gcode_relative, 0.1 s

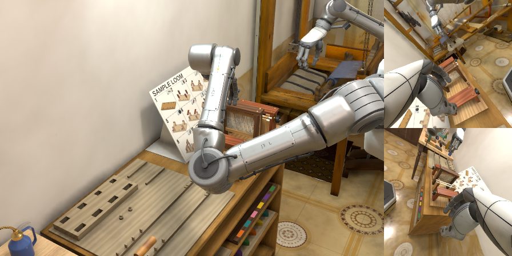R 648 -267 1003, 0 0 -100, 12 99 0, 33, tips 15 26 135, 26 75 136, 7 75 136, -11 43 71. L 530 268 1031, -3 -3 -100, -40 92 -1, 54, tips 13 -16 134, 26 -86 135, 7 -86 135, -11 -43 71. Base. Camera -424 1069 1678, 71 -49 -51, -58 -81 -2

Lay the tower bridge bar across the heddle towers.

M2
